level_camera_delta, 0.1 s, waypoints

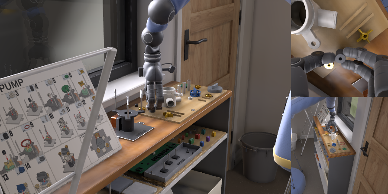R 25 538 1499, 0 100 0, 20 0 -98, 13, tips 0 -20 158, 15 16 160, -15 15 160. Camera 1427, 0 32 95, 100 0 0

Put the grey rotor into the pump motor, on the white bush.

R500496500500500500496t500501500i500497499m500498499
